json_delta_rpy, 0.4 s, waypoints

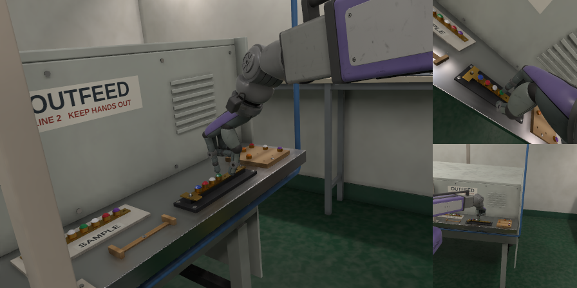R 653 -229 51, -4 0 -100, 100 -1 -4, 8, tips 15 29 122, 15 67 123, 6 36 86, -8 31 78, -18 32 70. Base. Camera 245 286 294, 61 -74 -28, -79 -61 -9

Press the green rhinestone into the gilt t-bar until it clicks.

{"arm": {"position": {"x": -0.9, "y": -0.3, "z": -12.8}, "rotation": {"roll": -0.2, "pitch": 0.1, "yaw": 0.0}, "thumb": {"thumb_x": 0.1, "thumb_y": -0.3, "thumb_z": 0.1}, "index": {"index_x": -0.1, "index_y": -0.2, "index_z": 0.7}, "middle": {"middle_x": 0.0, "middle_y": 0.0, "middle_z": -0.2}, "ring": {"ring_x": 0.0, "ring_y": -0.1, "ring_z": -0.9}, "little": {"little_x": 0.4, "little_y": 0.3, "little_z": 0.3}}, "base": {"forward": 0.1, "left": -0.1, "turn_left": 0.0}}
